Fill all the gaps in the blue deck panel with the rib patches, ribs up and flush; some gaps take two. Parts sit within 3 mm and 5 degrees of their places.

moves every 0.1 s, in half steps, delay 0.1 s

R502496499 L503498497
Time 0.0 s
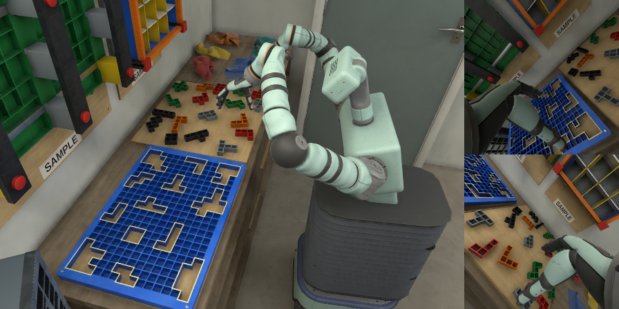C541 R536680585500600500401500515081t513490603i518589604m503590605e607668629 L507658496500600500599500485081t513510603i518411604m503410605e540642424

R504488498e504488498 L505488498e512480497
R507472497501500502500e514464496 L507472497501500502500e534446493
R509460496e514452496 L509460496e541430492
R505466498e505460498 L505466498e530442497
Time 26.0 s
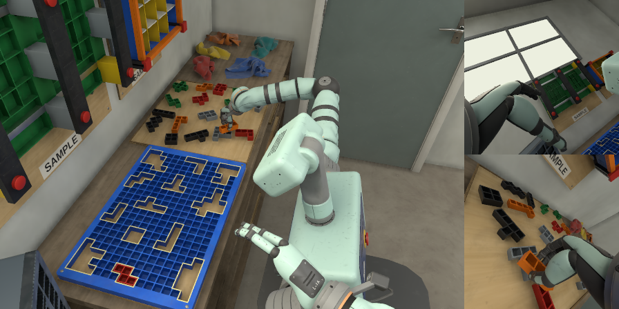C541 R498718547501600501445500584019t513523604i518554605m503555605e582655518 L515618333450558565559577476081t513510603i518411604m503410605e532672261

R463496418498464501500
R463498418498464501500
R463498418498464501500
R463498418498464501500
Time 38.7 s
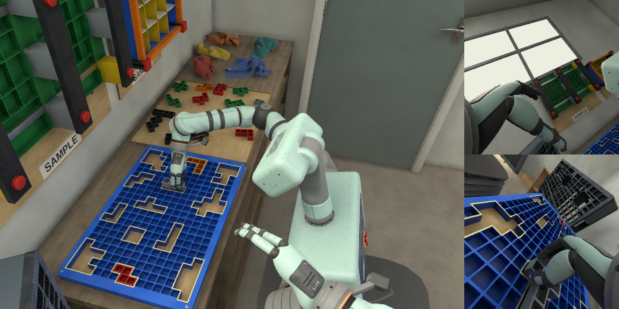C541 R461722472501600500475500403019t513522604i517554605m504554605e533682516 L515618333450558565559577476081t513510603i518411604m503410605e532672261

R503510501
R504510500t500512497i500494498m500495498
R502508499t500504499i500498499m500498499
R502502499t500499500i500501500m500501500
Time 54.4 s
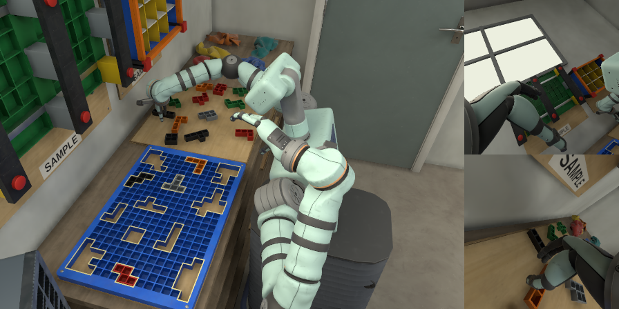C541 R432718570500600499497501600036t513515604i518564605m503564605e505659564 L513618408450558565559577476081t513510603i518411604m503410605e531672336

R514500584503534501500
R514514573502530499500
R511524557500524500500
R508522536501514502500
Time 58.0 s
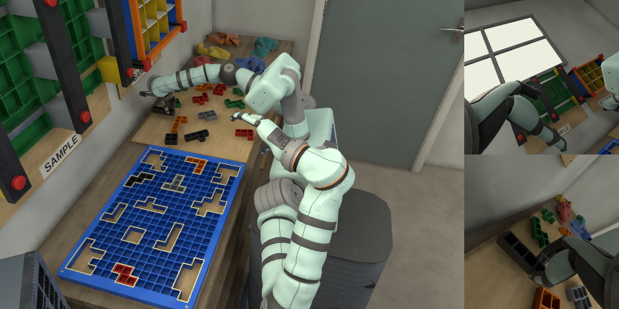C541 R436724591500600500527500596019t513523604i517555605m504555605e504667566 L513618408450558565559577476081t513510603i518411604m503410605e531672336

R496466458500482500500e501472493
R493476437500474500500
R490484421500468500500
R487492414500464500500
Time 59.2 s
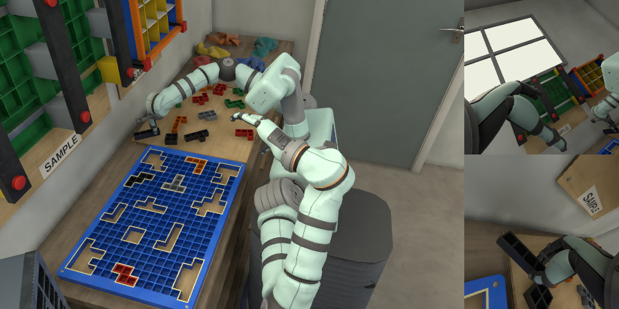C541 R427718541500600501458499591019t513523604i517555605m504555605e501657558 L513618408450558565559577476081t513510603i518411604m503410605e531672336

R488498415498464501500
R488496415500464500500
R488496415500464500500
R488498415498464501500
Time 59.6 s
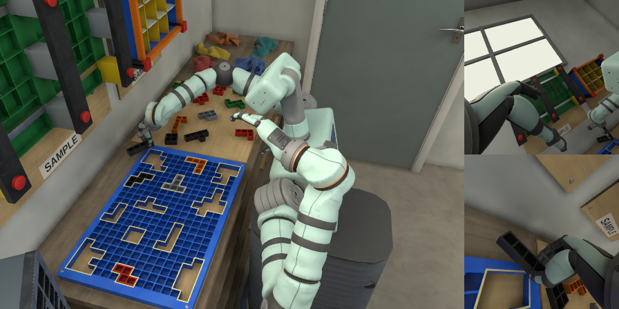C541 R423718522500600501434499575019t513523604i517555605m504555605e498659551 L513618408450558565559577476081t513510603i518411604m503410605e531672336

R488498415498464501500e484510461
R488496415498464501500
R488496415500464500500
R488498415500466500500
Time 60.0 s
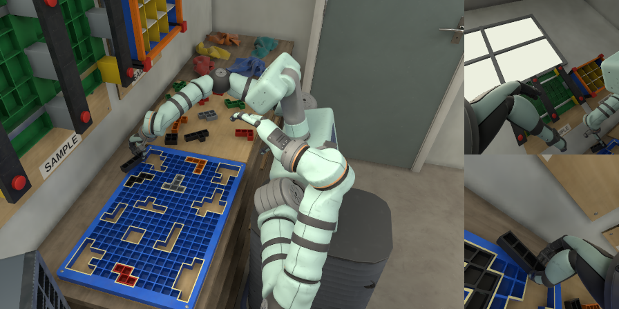C541 R420718503500600501416500554019t513523604i517555605m504555605e494661542 L513618408450558565559577476081t513510603i518411604m503410605e531672336

R489498419498466501500
R490496430498470501500
R492496444499476503500
R498496466499484503500
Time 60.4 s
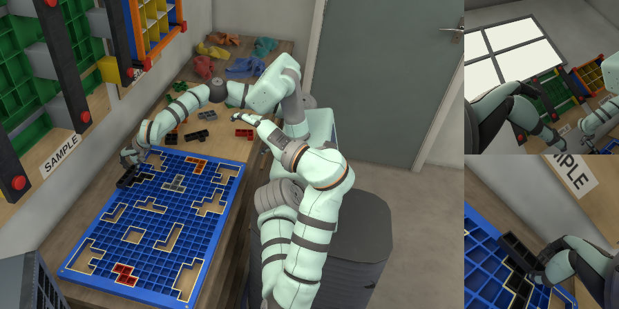C541 R417718484500600501405500531019t513523604i517555605m504555605e491665531 L513618408450558565559577476081t513510603i518411604m503410605e531672336

R501496482498492501500
hold
hold
hold
hold
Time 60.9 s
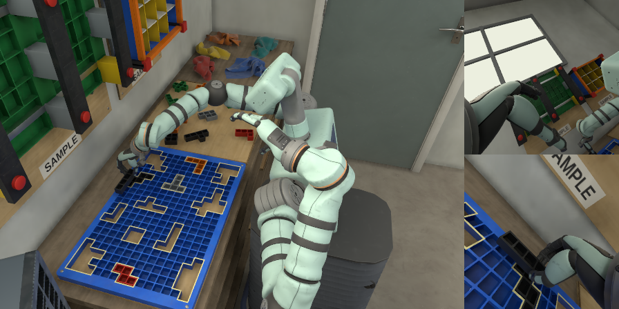C541 R416718482500600500404500528019t513523604i517555605m504555605e491666530 L513618408450558565559577476081t513510603i518411604m503410605e531672336

hold
hold
R502496504
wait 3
B500503500
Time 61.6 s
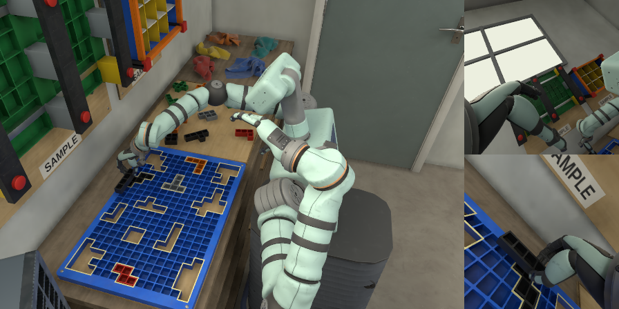C541 R416718482500600500404500528019t513523604i517555605m504555605e491666530 L513618408450558565559577476081t513510603i518411604m503410605e531672335

B500511500
B500523500
B500535500
B500545500
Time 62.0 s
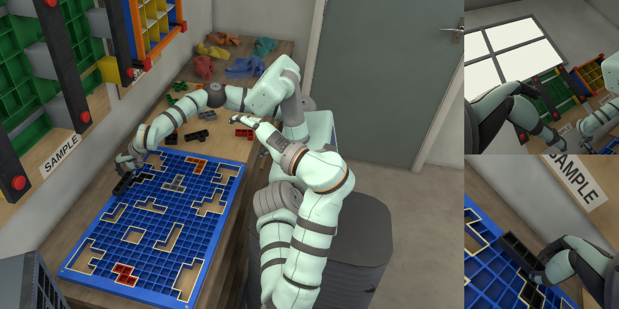C541 R414718476500600500404500528019t513523604i517555605m504555605e489666525 L512618403450558564558577476081t513510603i518411604m503410605e529672331

B500553500
B500559500
B500563500
B501563500
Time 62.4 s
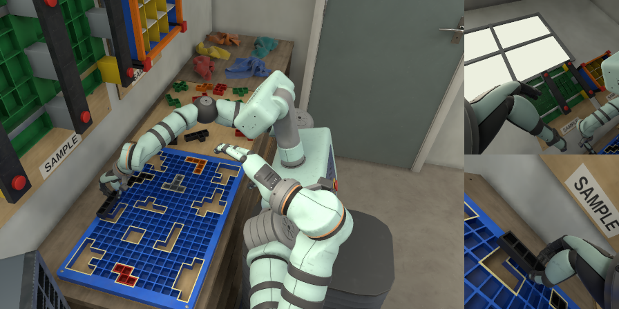C541 R407718448500600500404500528019t513523604i517555605m504555605e481666496 L504618374450558565559577476081t513510603i518411604m503410605e521672302

B501561500
B500557500
B500550500
B500542501
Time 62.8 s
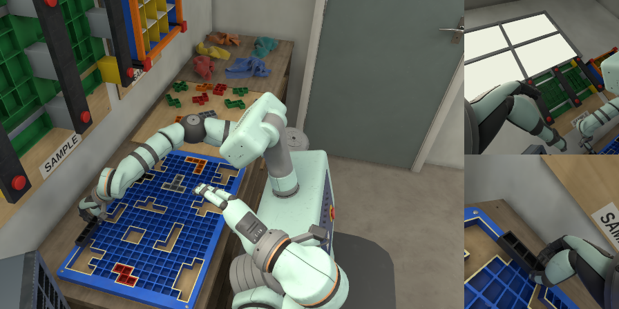C541 R400718426500600500404500528019t513523604i517555605m504555605e475666477 L497619352450558565559577476081t513510603i518411604m503410605e515672283

B500532501
B500520500
hold
hold
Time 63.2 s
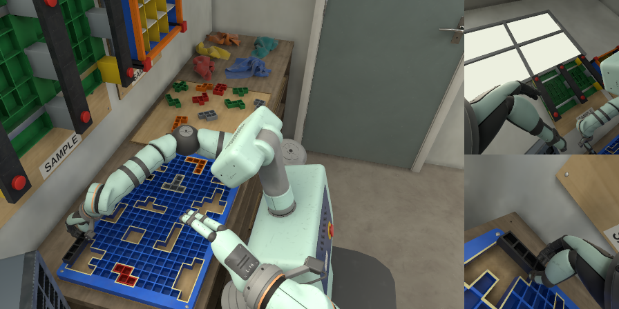C541 R396718414500600501404500528019t513523604i517555605m504555605e471666464 L494619339450558565559577476081t513510603i518411604m503410605e511671269

hold
hold
hold
hold
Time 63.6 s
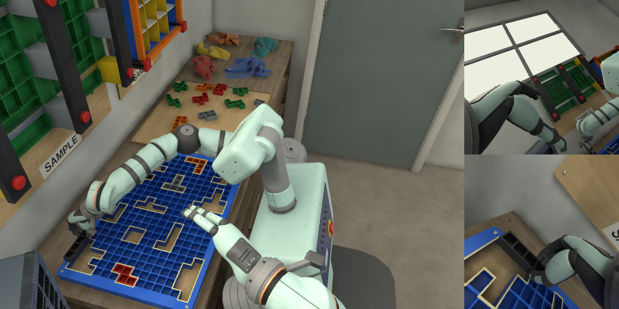C541 R397718415500600500404500528019t513523604i517555605m504555605e471666463 L494618341450558565559577476081t513510603i518411604m503410605e511672269

hold
hold
L504496505
hold
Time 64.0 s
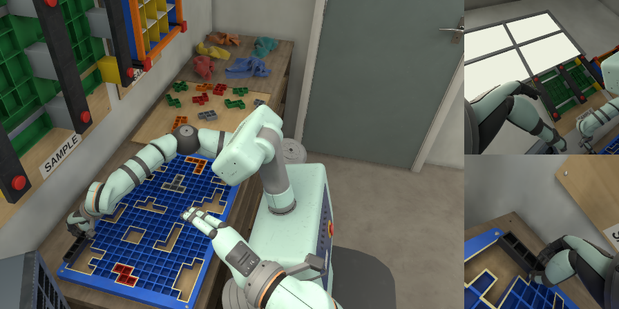C541 R397718415500600500404500528019t513523604i517555605m504555605e471666463 L494618341450558565559577476081t513510603i518411604m503410605e512672269

hold
hold
hold
R502508499498496501500
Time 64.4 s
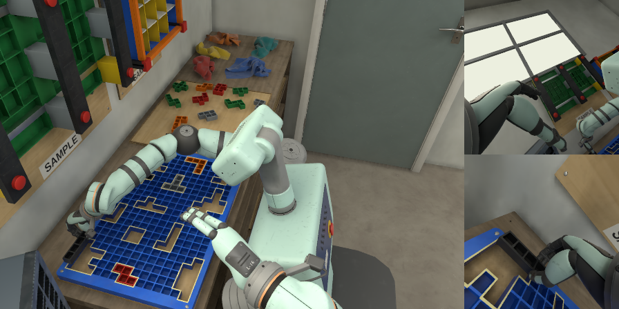C541 R397718415500600500404500528019t513523604i517555605m504555605e471666463 L494618341450558565559577476081t513510603i518411604m503410605e512672269

R503518497496494500500
R503516497496496500500
R502510499i501490498m499495499
R503508501
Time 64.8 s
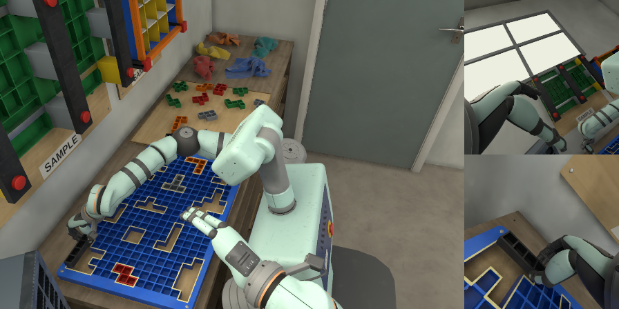C541 R397722414500600498403500525019t513523604i517555605m504555605e471668464 L494618341450558565559577476081t513510603i518411604m503410605e512672269

R503508501
R503510501
R503510503t501512497i499493498m500496499
R503506501t500504499i500498499m500499499
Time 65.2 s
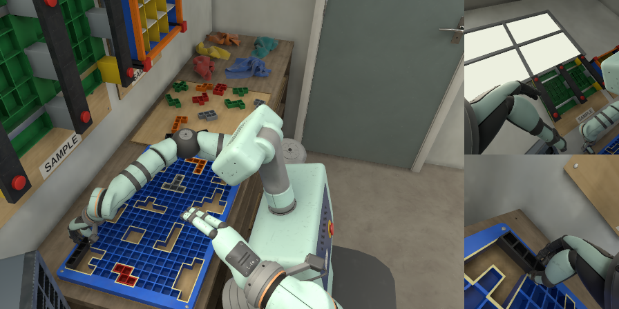C541 R397725414500600498403500525020t513523604i519555606m503555606e471670464 L494618341450558565559577476081t513510603i518411604m503410605e512672269

R503502501t500499500i500501500m500501500
Rt500499500i500501500m500501500
Rt500498500i500502500m500502500
Rt500498500i500502500m500503500
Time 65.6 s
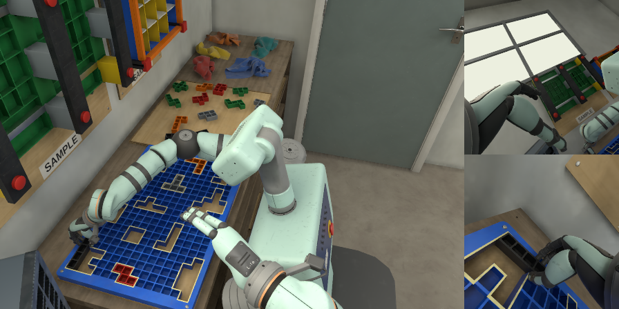C541 R397725414500600498403500525023t513521604i519557606m503556605e471671464 L494618341450558565559577476081t513510603i518411604m503410605e512672269

Rt500495500i500506500m500507500
Rt500495500i500506500m501509500
Ri499505500m501508500
hold
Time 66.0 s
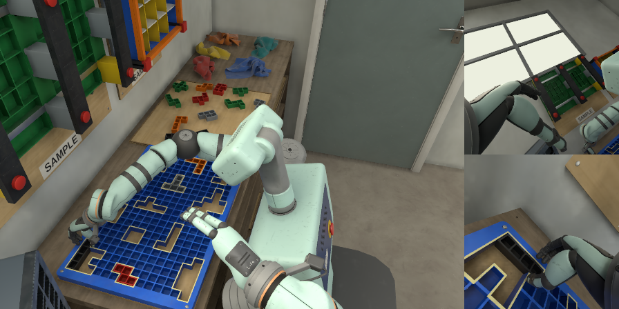C541 R397726414500600498403500525035t513516604i518563606m503565605e471671464 L494618341450558565559577476081t513510603i518411604m503410605e512672269

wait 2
Rm501500500
Rm500499500
R502498499
Rm500498500
Rm500498500
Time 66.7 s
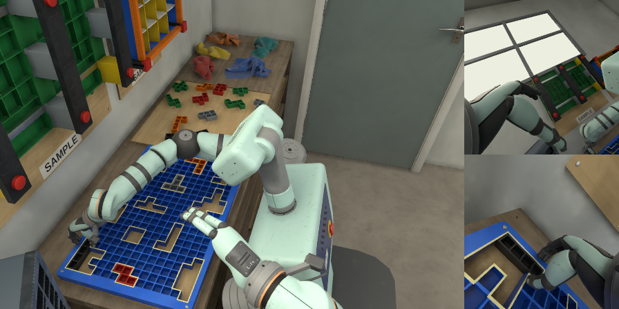C541 R396726414500600498403500525037t513515604i518564606m504566605e471671464 L494618341450558565559577476081t513510603i518411604m503410605e512672269

Rm500498500
Rm500498500
R503492501
R503482501
R508472514500504500500t500494500i500505500m500506500
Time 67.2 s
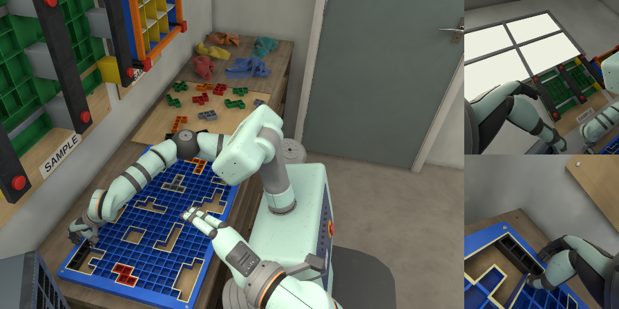C541 R396725414500600498403500525036t513515604i518564606m504563605e471670463 L494618341450558565559577476081t513510603i518411604m503410605e512672269

R515466537500510500500t500489500i500511500m500512500
R522466563500516500500t500488500i500512500m500512500
R530476585500522500500
R535486596499526498500
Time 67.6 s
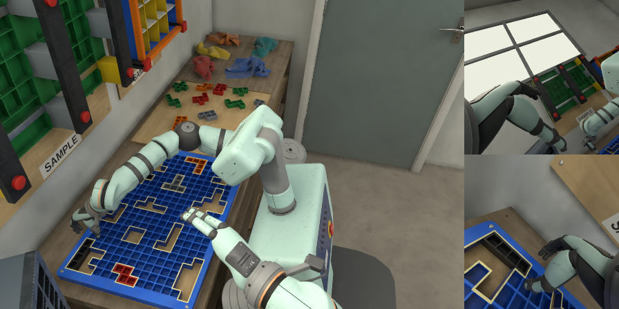C541 R400719423499600498406500533057t512505604i518575606m504575605e474665474 L494618341450558565559577476081t513510603i518411604m503410605e512672269

R537494600501528497500e525476564
R535496601502528499500
R534496599502528499500
R535498601501528497500
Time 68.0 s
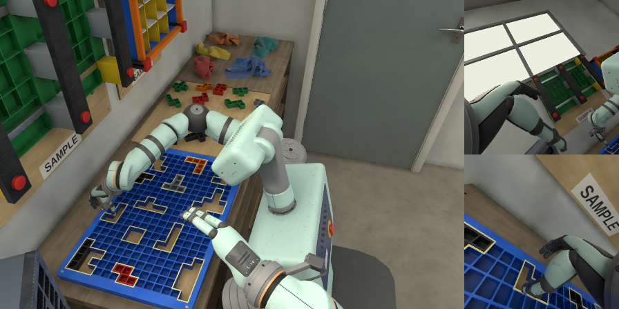C541 R406718442499600498413500550061t513502604i518577606m504576605e478661486 L494618341450558565559577476081t513510603i518411604m503410605e511672269

R535498601501528497500
R537498600501528497500
R537498600502528499500
R534498599500528500500
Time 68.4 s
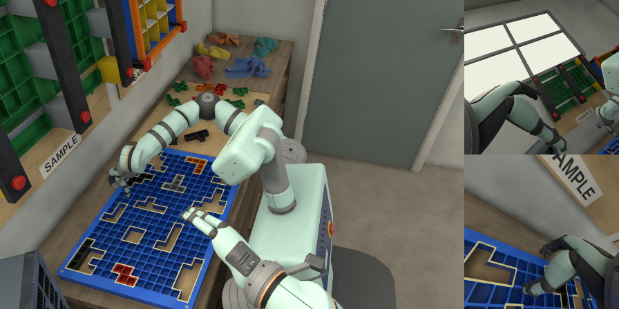C541 R414718464500600498426501567062t513502604i518577606m504576605e487658499 L494618341450558565559577476081t513510603i518411604m503410605e511672269

R534496599499528498500
R536498598501528497500
R536498598502526499500
R533496597502526499500
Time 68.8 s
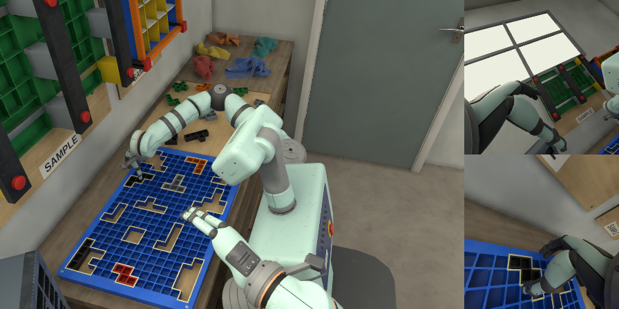C541 R422718486500600498442501581062t513502604i518577606m504576605e496657509 L494618341450558565559577476081t513510603i518411604m503410605e512672269

R533498597502528499500
R534498599502528499500e536496525
R536498598502526499500
R535496596500526500500
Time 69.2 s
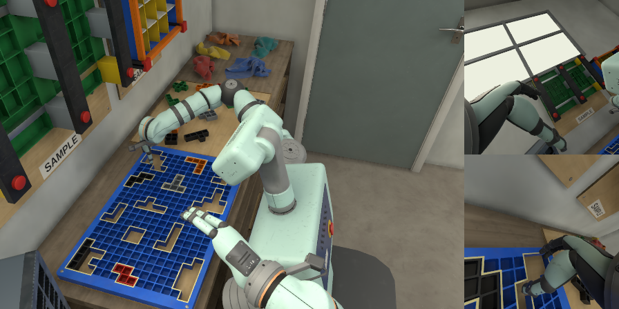C541 R429718508500600499460501592062t513502604i518577606m504576605e506657516 L494618341450558565559577476081t513510603i518411604m503410605e511672269

R533496597500528500500
R533498597502528499500
R535498596502526499500
R533506586502524499500
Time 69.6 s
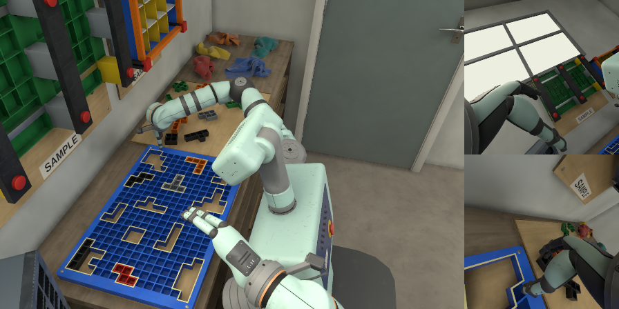C541 R437718529500600499480501598062t513502604i518577606m504576605e514658521 L494618341450558565559577476081t513510603i518411604m503410605e511672269

R527520573502520499500
R520524553503514501500
R511516530501510502500
R506506513
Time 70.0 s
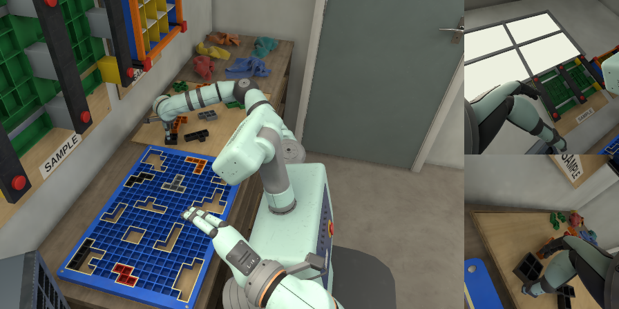C541 R442722546500600499495501600062t513502604i518577606m504576605e517660523 L494618341450558565559577476081t513510603i518411604m503410605e511672269

R503500503
hold
hold
hold
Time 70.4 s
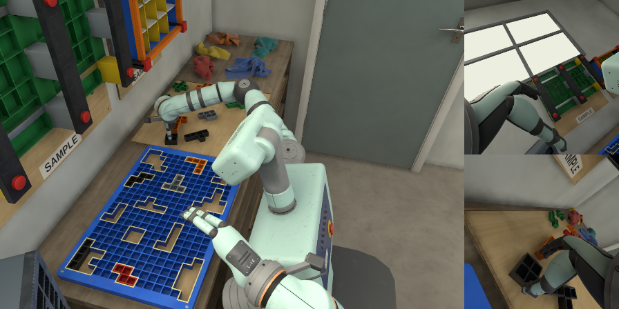C541 R443723547500600499497501600062t513502604i518577606m504576605e517661524 L494618341450558565559577476081t513510603i518411604m503410605e511672269

hold
hold
R499496498
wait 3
R504508498502500499500
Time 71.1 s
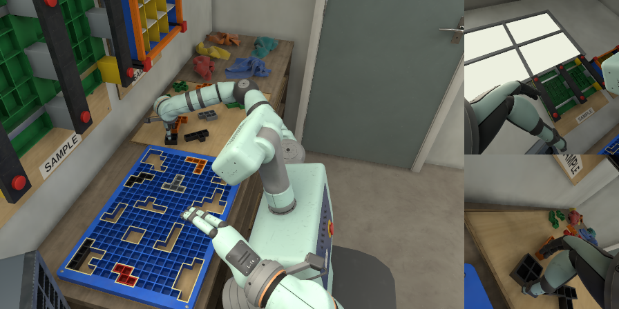C541 R443723547500600499497501600062t513502604i518577606m504576605e517661523 L494618341450558565559577476081t513510603i518411604m503410605e511672269

R504518498
R502520499
R502518499t500504500i500499500m500497500
R502514499t500506500i500496500m500495500
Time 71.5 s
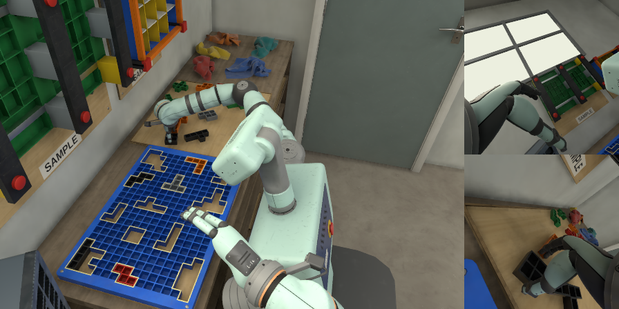C541 R443727547501600500497500600061t513502604i518577606m504576605e516662523 L494618341450558565559577476081t513510603i518411604m503410605e511672269

R502508499m500495500
R502502499t500505500i500496500m500495500
Rt500505500i500496500m500495500
R502498499t500505500i500496500m500495500
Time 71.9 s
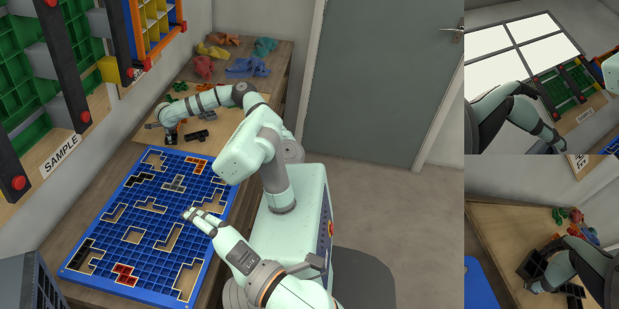C541 R443729547500600500497500600049t513509604i518571606m504570605e516663524 L494618341450558565559577476081t513510603i518411604m503410605e511672269

Rt500499500i500496500m500501500
Rt500499500i500496500m500501500
Rt500504500i500499500m500498500
Rt501512499i500496499m500495499
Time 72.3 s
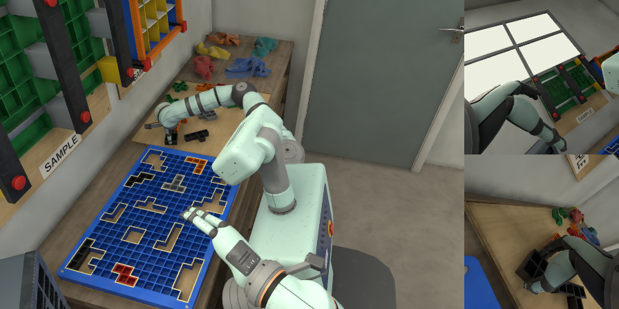C541 R443730547500600500497500600049t513508604i518569606m504570605e516664524 L494618341450558565559577476081t513510603i518411604m503410605e511672269

Rt501518498i500492499m500494499
R502496499t501518498i500490499m500494499
R502488499i500489499m500493499
R502478499
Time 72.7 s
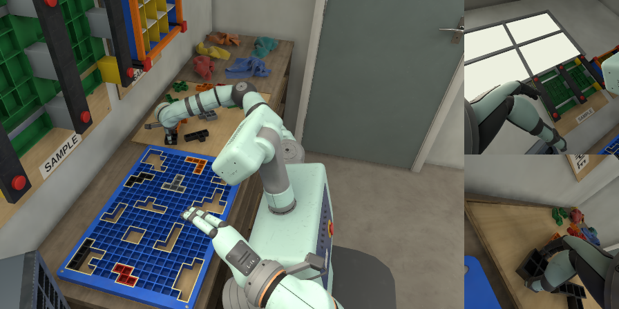C541 R443729547500600500497500600045t513511605i518569605m504569605e516664523 L494618341450558565559577476081t513510603i518411604m503410605e511672269

R504464498e503480497
R502454495e502478495
R500458476500494500500
R496466449500484500500
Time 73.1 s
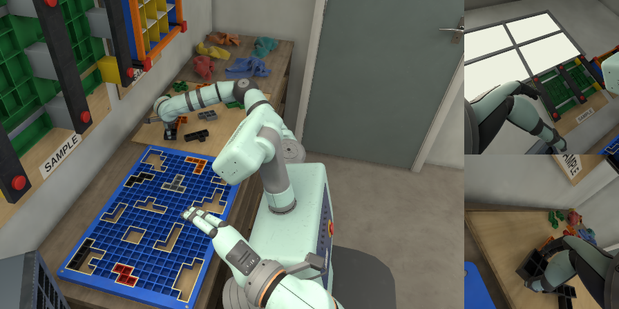C541 R443722546500600500496500600045t513511605i518568605m504569605e517660523 L494618341450558565559577476081t513510603i518411604m503410605e512672269

R495476421500476500500
R492486400500472500500
R490492392500468500500
R491494390500468500500
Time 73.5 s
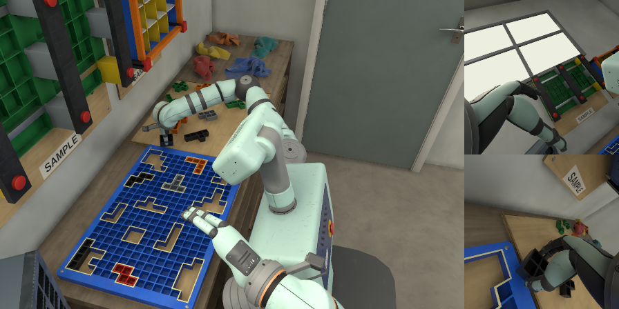C541 R441718528500600501477499597045t513511605i518568605m504569605e518657523 L494618341450558565559577476081t513510603i518411604m503410605e512672269

R492496391497468499500
R492498391497468499500
R492498391500468500500e463492477
R490498392500468500500e459490473
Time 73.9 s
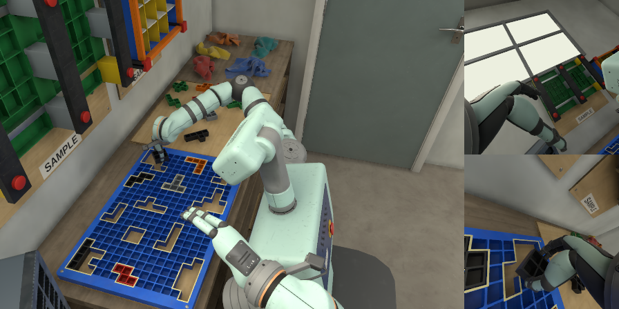C541 R438718503500600501454499589045t513511605i518568605m504569605e513656520 L494618341450558565559577476081t513510603i518411604m503410605e512672269

R490498392497468499500
R492496391497468499500
R493496393498468501500
R491498394498468501500
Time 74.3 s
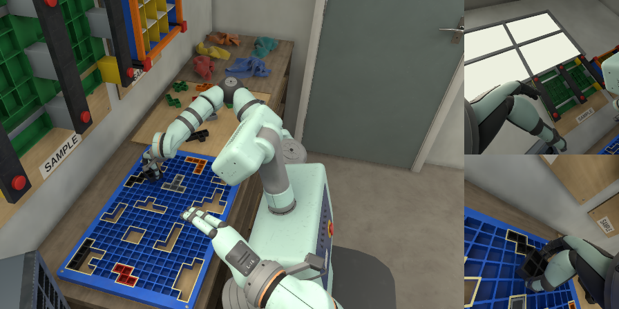C541 R436718479500600501434499575045t513511605i518568605m504569605e504654514 L494618341450558565559577476081t513510603i518411604m503410605e511672269

R491498394498468501500
R493498393500468500500
R493496393500470500500
R491496394498470501500
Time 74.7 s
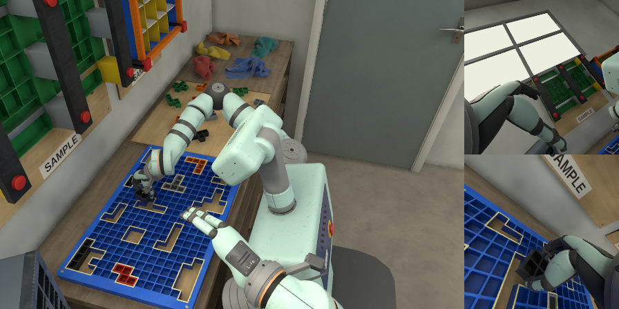C541 R433718455500600501418499557045t513511605i518568605m504569605e493654504 L494618341450558565559577476081t513510603i518411604m503410605e511672269

R491498394498468501500
R493500398498468501500
R493506413498474501500
R495512432498480501500
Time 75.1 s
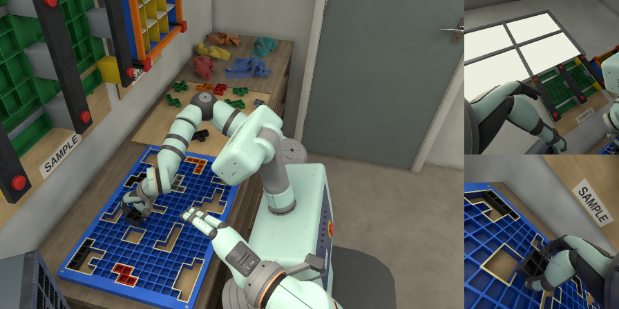C541 R430719430500600501406500534045t513511605i518568605m504569605e481656489 L494618341450558565559577476081t513510603i518411604m503410605e511672269

R498510457498486501500
R501506478498492501500
hold
R502498499
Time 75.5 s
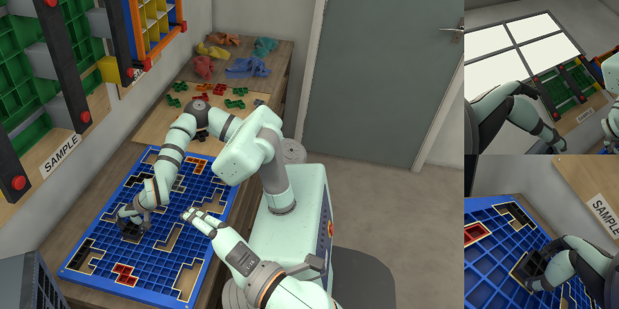C541 R430721423500600500404500527045t513511605i518568605m504569605e479658485 L494618341450558565559577476081t513510603i518411604m503410605e511672269

hold
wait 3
R503498503
R504498505
hold
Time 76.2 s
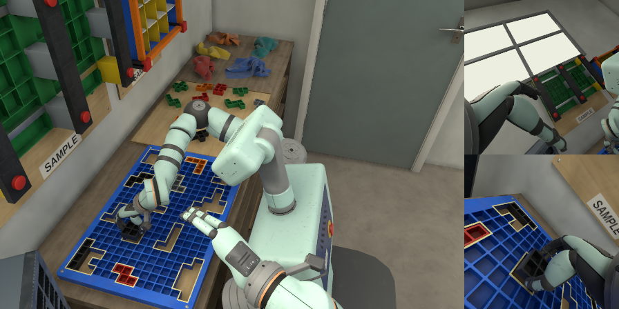C541 R430721423500600500404500527045t513511605i518568605m504569605e479658485 L494618341450558565559577476081t513510603i518411604m503410605e511672269

hold
hold
R503500501499498498500
R503506501499496498500
R503508501500496500500
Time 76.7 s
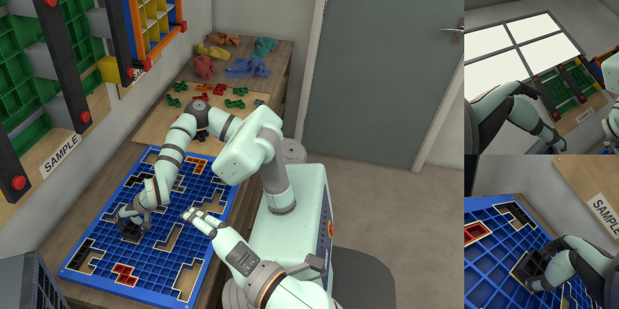C541 R430721424500600500404500527045t513511605i518568605m504569605e479659486 L494618341450558565559577476081t513510603i518411604m503410605e511672269

R503508501
R503510501
R503510501t500513498i499492499m500495499
R503506501t500505500i500497500m500498500
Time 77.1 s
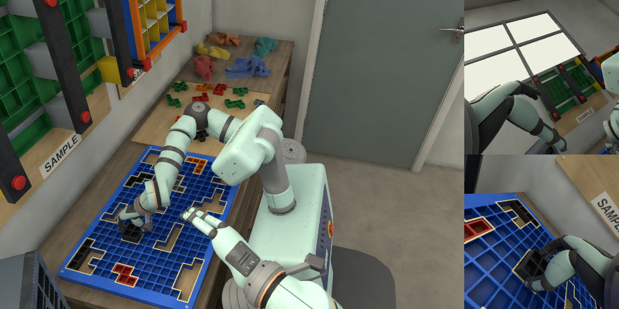C541 R430724424500600500403500525045t513511605i518568605m504569605e478661486 L494618341450558565559577476081t513510603i518411604m503410605e511672269

R503502501t500499500i500501500m500501500
Rt500499500
Rt500499500i500502500m500502500
Rt500498500i500503500m500503500
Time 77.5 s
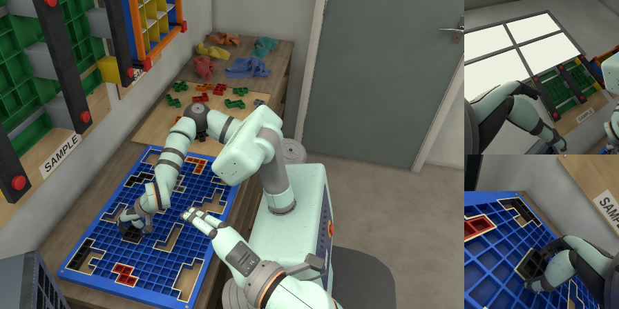C541 R430726424500600500403500525049t513508605i518570605m504570605e478661486 L494618341450558565559577476081t513510603i518411604m503410605e511672269

Rt500494500i500506500m500506500
Rt500494500i500506500m500506500
Ri500504500m500504500
Ri500501500
